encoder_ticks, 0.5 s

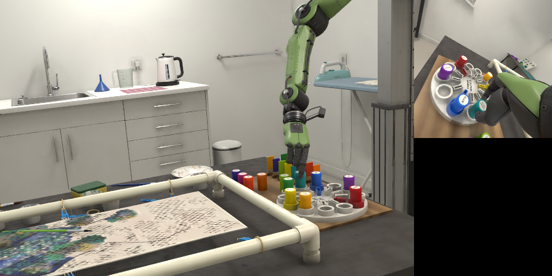R joints -35 46 62 7 54, 209 -567 76, 6 -11 -99, 95 -29 9, 13, tips 15 27 124, 15 66 125, 7 44 63, -10 43 56. Torso joints 933. Base. Camera 1370 -1036 450, -96 18 -21, 20 98 -7
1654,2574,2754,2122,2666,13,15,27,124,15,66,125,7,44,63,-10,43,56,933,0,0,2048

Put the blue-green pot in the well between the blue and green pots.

1675,2557,2732,2117,2661,0,16,27,124,15,65,125,7,44,63,-10,43,56,933,0,0,2048
